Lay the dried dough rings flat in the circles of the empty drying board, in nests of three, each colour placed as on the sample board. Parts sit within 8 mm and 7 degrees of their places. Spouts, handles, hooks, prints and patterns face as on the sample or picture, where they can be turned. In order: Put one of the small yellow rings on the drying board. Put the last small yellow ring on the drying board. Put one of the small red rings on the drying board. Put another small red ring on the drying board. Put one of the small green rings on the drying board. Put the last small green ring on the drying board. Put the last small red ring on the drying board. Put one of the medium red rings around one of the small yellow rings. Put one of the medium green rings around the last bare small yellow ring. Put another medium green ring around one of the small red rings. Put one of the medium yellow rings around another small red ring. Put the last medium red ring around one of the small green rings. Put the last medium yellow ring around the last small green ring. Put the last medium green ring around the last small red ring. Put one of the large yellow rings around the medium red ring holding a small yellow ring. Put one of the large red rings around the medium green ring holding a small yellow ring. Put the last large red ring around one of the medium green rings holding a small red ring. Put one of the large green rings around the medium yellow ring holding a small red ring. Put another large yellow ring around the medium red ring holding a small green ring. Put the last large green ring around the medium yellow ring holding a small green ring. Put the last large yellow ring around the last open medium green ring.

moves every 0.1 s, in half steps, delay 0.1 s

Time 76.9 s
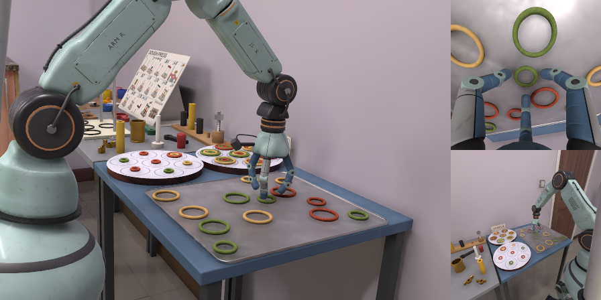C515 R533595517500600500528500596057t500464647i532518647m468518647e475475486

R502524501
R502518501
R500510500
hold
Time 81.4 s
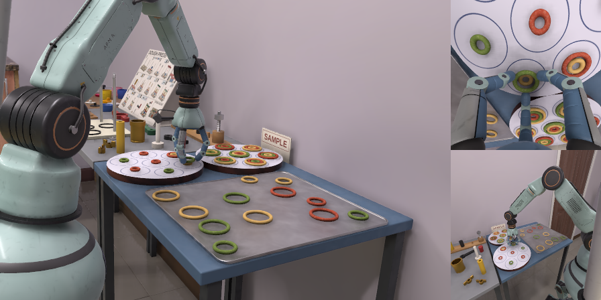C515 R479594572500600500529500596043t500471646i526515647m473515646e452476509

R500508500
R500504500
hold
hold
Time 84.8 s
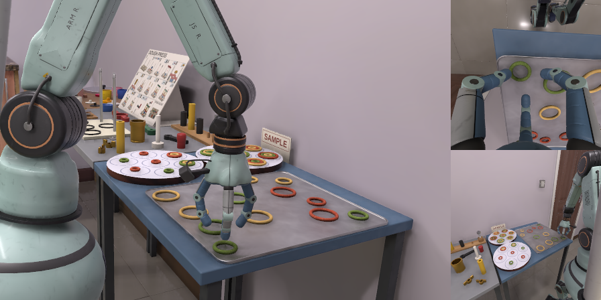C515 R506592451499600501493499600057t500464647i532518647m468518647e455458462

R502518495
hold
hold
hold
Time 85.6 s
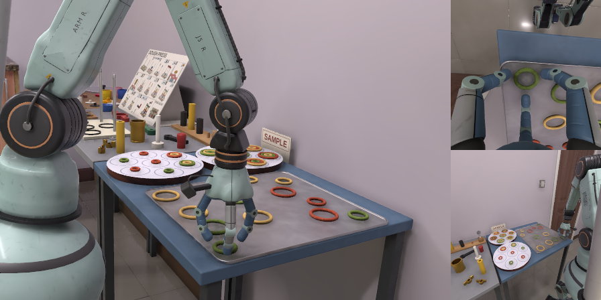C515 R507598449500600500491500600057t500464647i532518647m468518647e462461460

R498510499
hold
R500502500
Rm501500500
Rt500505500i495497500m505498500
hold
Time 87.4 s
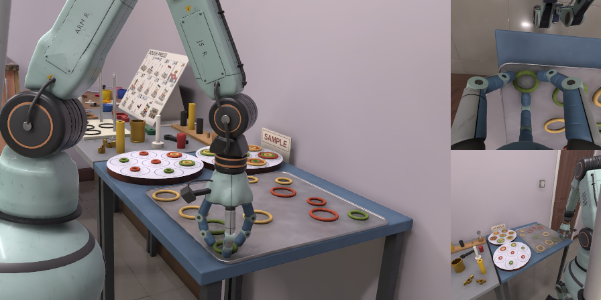C515 R507600449500600500491500600044t500471646i526515646m473516646e464462460

R498472505
R489454526500498500500
R477446549500496500500
R465458574500494500500
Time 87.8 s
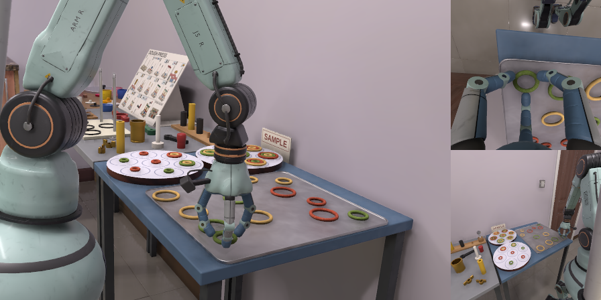C515 R506594451500600500490500600044t500471646i525515646m473516646e457459461

R457476593500494500500
R455492603500492500500
R454498604502492501500
R454500604502492501500
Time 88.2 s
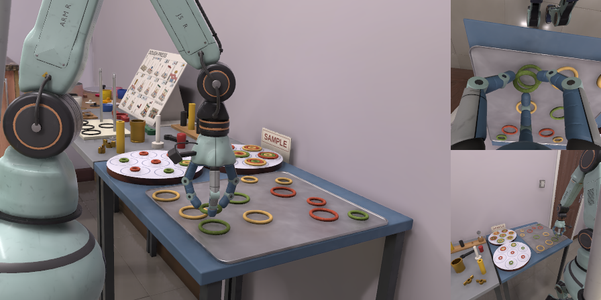C515 R498587470501600499485501599044t500471646i525515646m473516646e444455466

R453500602502492501500
R452502605501492503500
R454502604501492503500
R454502604504492502500
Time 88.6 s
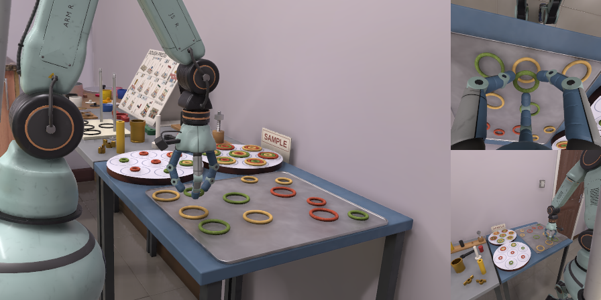C515 R487587492501600499480501598043t500471646i525515646m473516646e441455468

R453500606504492502500
R454500604502492501500
R453502606502492501500
R454502604501494503500
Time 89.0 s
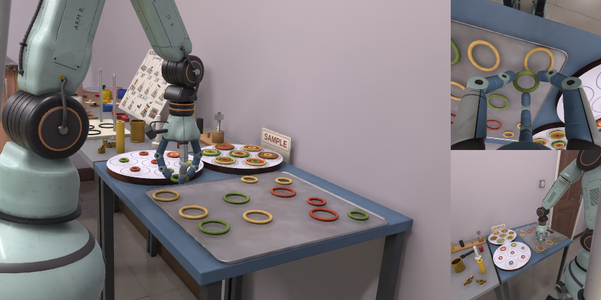C515 R477587515501600499474501596043t500471646i525515646m473516646e442456474

R453500606501494503500
R453500608504492502500
R453502608504492502500
R454502604502492501500
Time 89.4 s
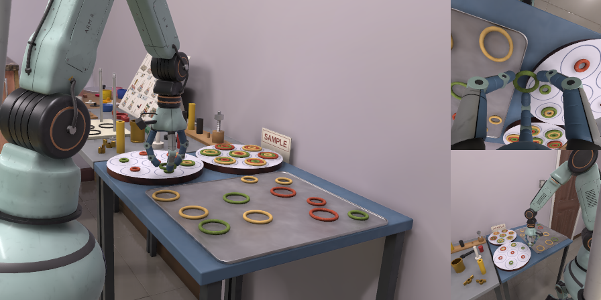C515 R467587538500600499469501595043t500471646i525515646m474515646e443460485

R453502606502492501500
R453502606502492501500
R453502608502492501500
R453502606502492501500i497497499
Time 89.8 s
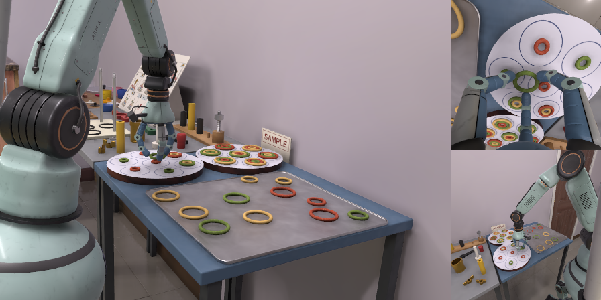C515 R458587557500600499464501593043t500471646i525515646m474515646e442465498

R455502603501492503500
R457506597502492501500
R463510584502492501500
R474514560502494501500
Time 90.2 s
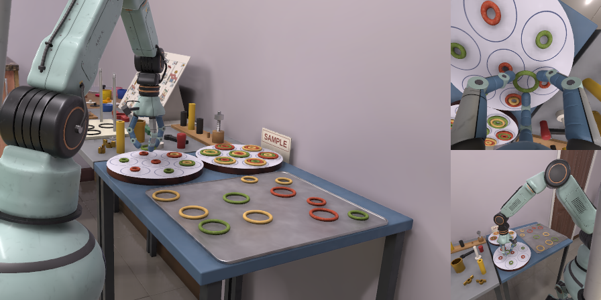C515 R447588582500600499458501591043t500471646i525514646m474515646e439474512

R485516535502496501500
R494510513
hold
hold
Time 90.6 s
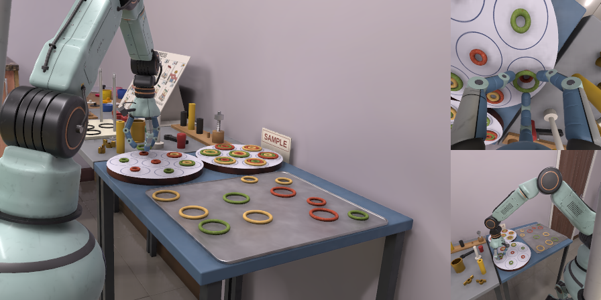C515 R443591591500600500455500589043t500471646i525514646m474515646e438480519

hold
R501508498
R499516497
R499518497
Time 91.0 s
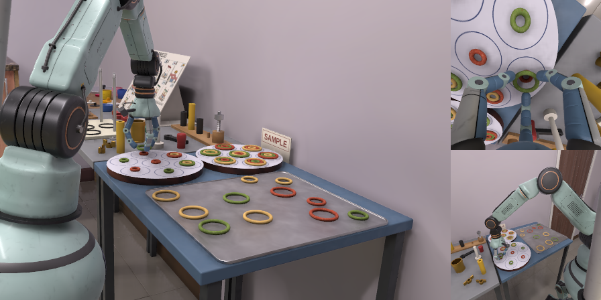C515 R443591591500600500455500589043t500471646i525514646m474515646e438480519

R500516500
R500514500
R500510500
R500506500i497498499m502497499
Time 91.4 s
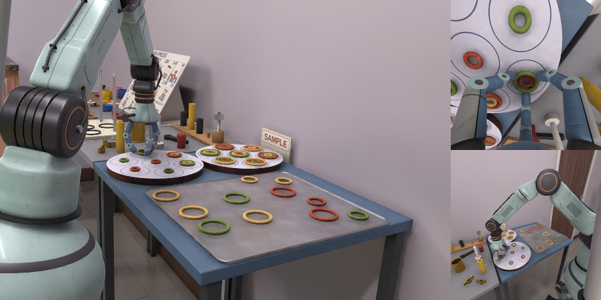C515 R443595591500600500455500589043t500471646i525514646m474515646e438481520

hold
hold
R500500500i498499499m502498499
R500498500t500501500i499500500m501500500
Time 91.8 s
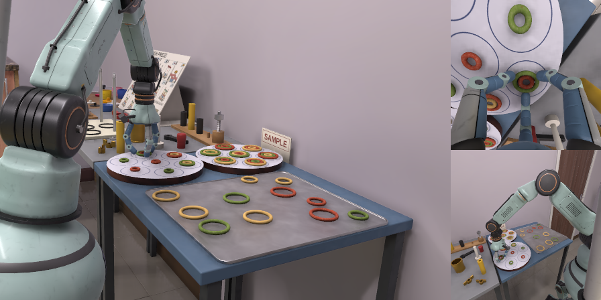C515 R443596591500600500455500589043t500471646i525514646m473515646e438481521

Rt500499500i501500500m499501500
R500496500t500497500i503501500m497502500
R500486500t500495500i505502500m496503500
R505474498t500495500i504503500m497502500
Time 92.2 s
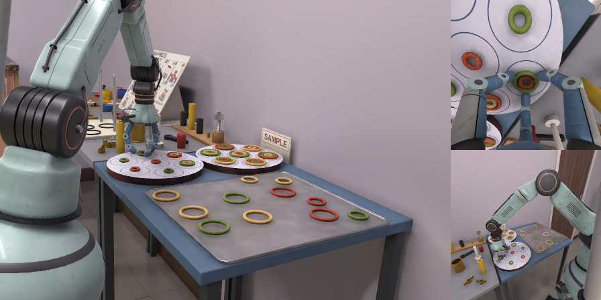C515 R443595591500600500455500589045t500470647i526515647m472516646e438481520

R531468485i503502500
R559468471t500498500
R583476460i501501500
R595488457
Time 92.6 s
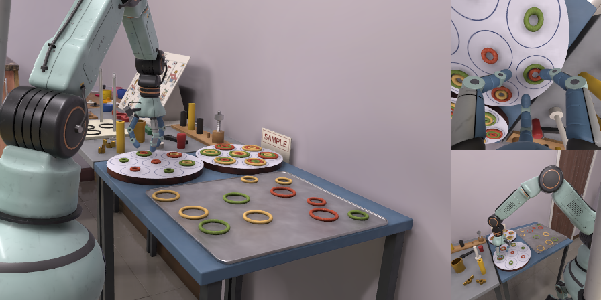C515 R449589588500600500455500589055t500464647i531517647m469518646e440477516

R599498454
R599500454
R597500453
R596500455
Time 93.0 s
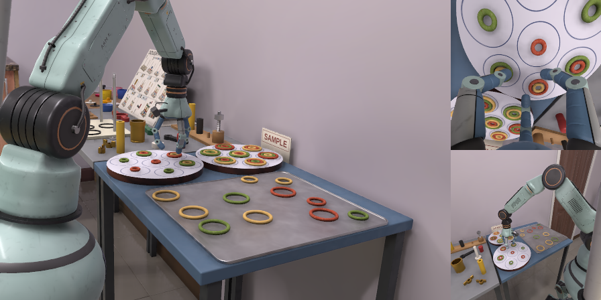C515 R468588579499600500455499589056t500464647i531518647m469518646e449475510

R596500455
R598500456
R598500456
R599500454
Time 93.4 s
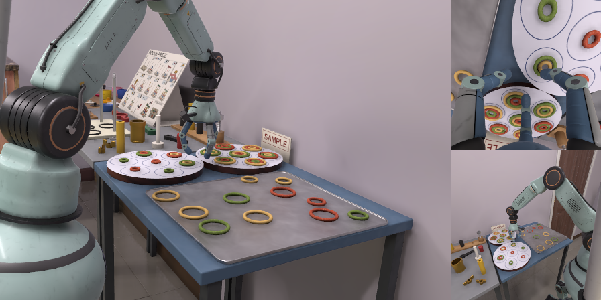C515 R492588568499600500455499589056t500464647i531518647m469518646e457475505

R598502456
R596508455
R588520460
R572530466
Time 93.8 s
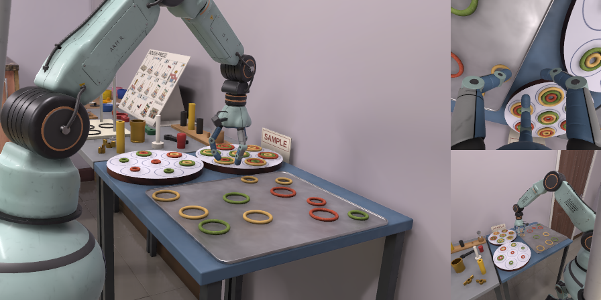C515 R514588558499600500455500589056t500464647i531518647m469518646e466478502

R546532479
R522530490
R505518498
hold
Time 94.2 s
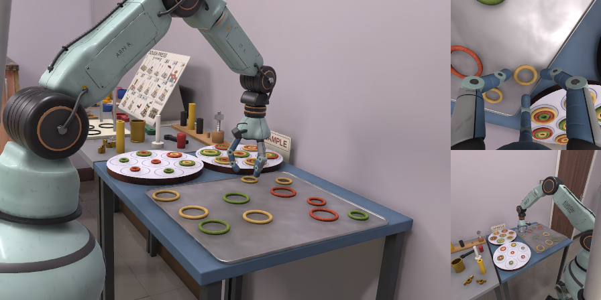C515 R524595553499600500455500589056t500464647i531518647m469518646e473483502

hold
hold
R500510500
R500520500
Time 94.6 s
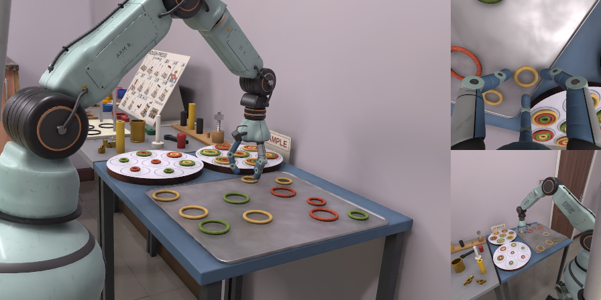C515 R524596553500600500455500589056t500464647i531518647m469518646e473484502

R500522500
R500518500
R500510500
R500504500
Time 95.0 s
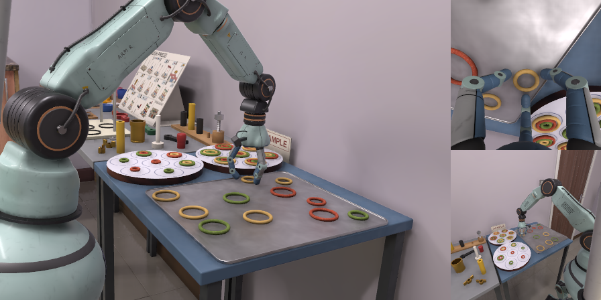C515 R525600553500600500455500589056t500464647i531518647m469518646e474485503

hold
hold
Rt500505500i496498500m504498500
hold
Rt500505500i496498500
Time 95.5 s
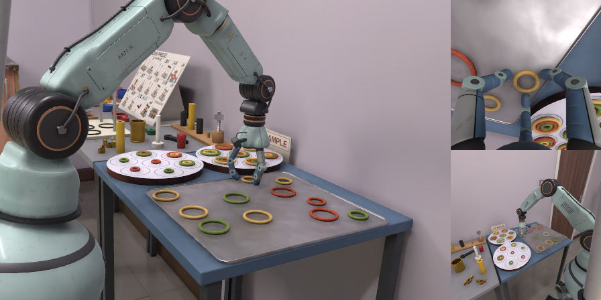C515 R525600553500600500455500589052t500466647i530517647m471517646e474486504

Rt500505500i496497500m503498500
Rt500505500i496497500m503498500
Rt500501500i500499500m501500500
Rt500503499i496498499m504498499
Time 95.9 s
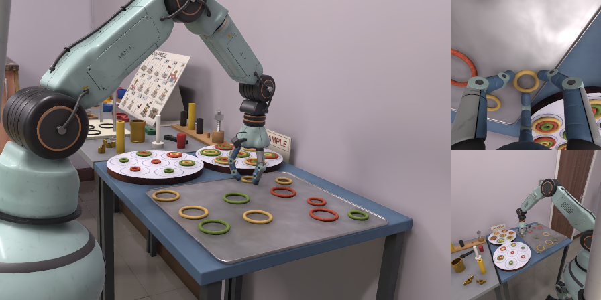C515 R524600553500600500455500589045t500470647i527516647m473516646e474486504

hold
Rt500504499i494497499m504497499
R500500500i495497498
hold
R500498500
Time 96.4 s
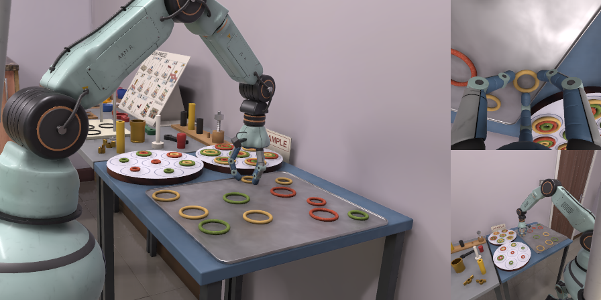C515 R524600553500600500455500589044t500471647i526515647m474515646e474486504

R500492500
R500482500
R489466504
R470448509
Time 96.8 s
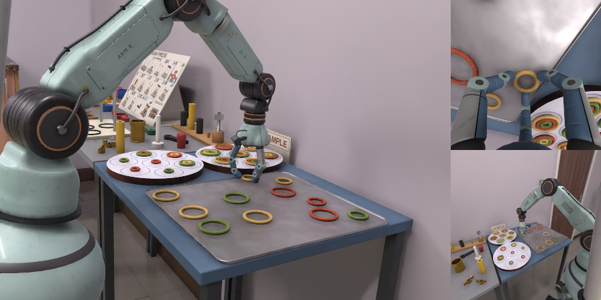C515 R524598553500600500455500589043t500471647i526515646m473515646e473485503

R445448515
R421466520
R408484525
R404494525
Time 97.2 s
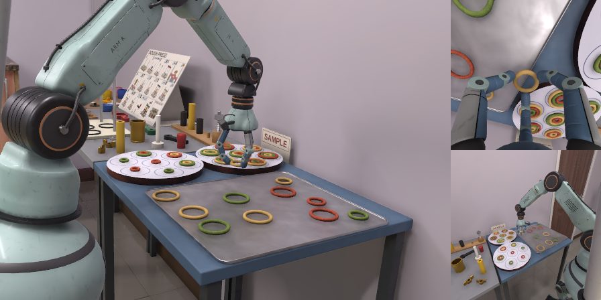C515 R513588556500600500455500589043t500471647i526515646m473515646e466477501

R402498525
R404500526
R406500526m505499499
R403500527
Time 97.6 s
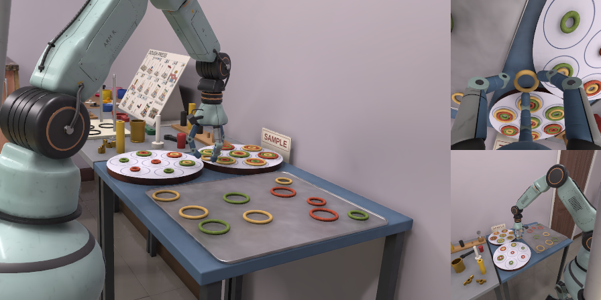C515 R492588561500600500455500589043t500471647i526515646m474515646e456472502

R402500525
R402500525
R408504525
R416508522
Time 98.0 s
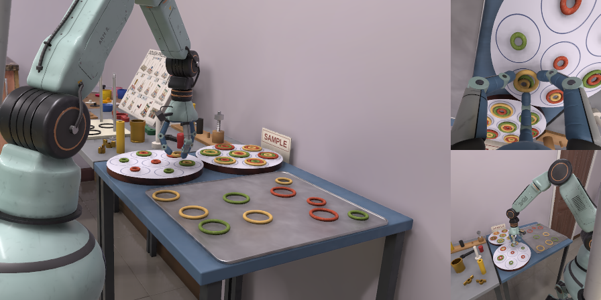C515 R471588567500600500455500589043t500471647i526515646m474515646e448470503

R433512519i496499500m504497499
R458516512
R478514506
hold
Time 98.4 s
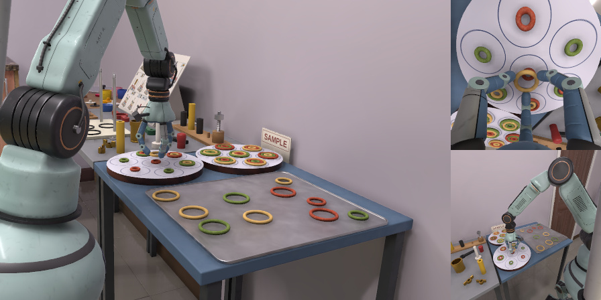C515 R456590571500600500455500589043t500471647i526515647m474515647e443470506

hold
hold
R501508498
R502516496
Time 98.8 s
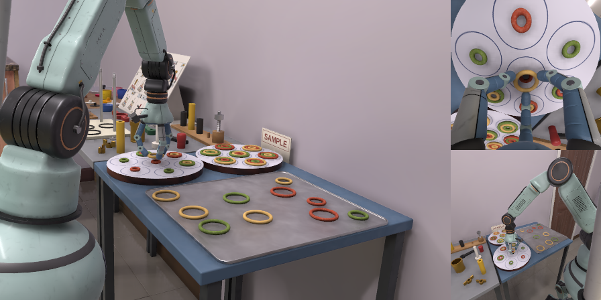C515 R455591571500600500455500589043t500471647i526515647m474515647e443471507

R501520498
R502516501i496497498
R500512500
R500508500
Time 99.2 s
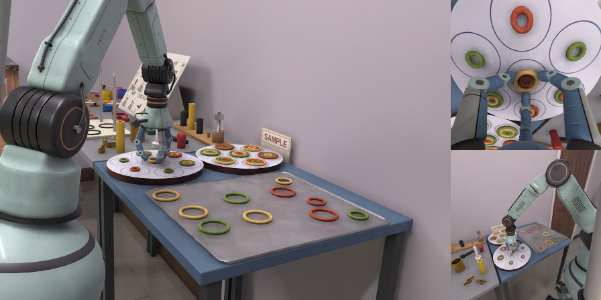C515 R456594571500600500455500589043t500471647i526515647m474515647e443472508

R500506500
hold
hold
R500500500i497499499m503498499
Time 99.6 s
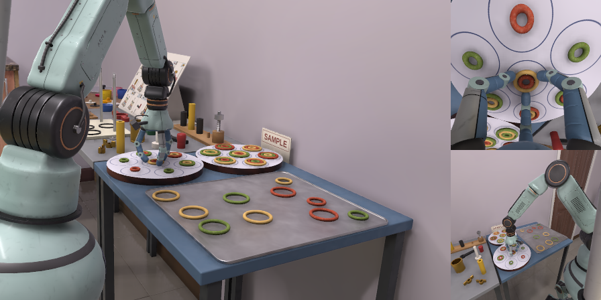C515 R456596571500600500455500589043t500471647i526515646m474515647e444472509

R500498500t500501500i499499500m501499500
Rt500499500i501500500m499501500
R500498500t500497500i503501500m497502500
R500488500t500495500i504502500m495503500
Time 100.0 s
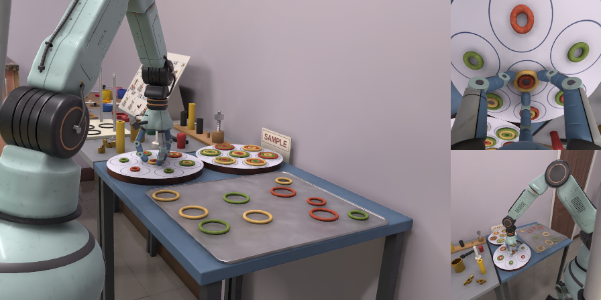C515 R456595571500600500455500589044t500471647i526515647m474515647e444472509

R505476498t500494500i505503500
R528468486i503502500
R557466470
R580476461
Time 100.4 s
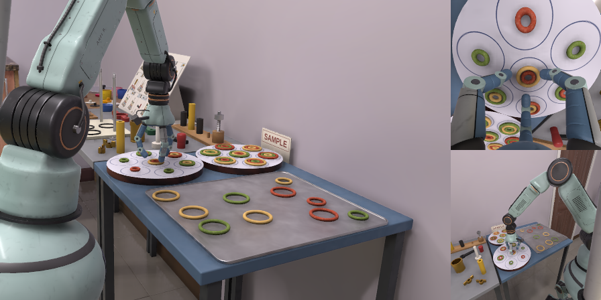C515 R458591570500600500455500589055t500464647i531518647m469518647e444470506

R592488455
R595496452
R593500453
R597502453
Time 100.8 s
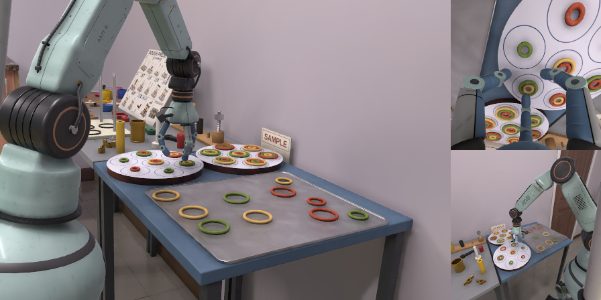C515 R477587560499600500455499589056t500464647i531518647m469518647e450468499

R594502454
R595500452
R593500453
R595500452
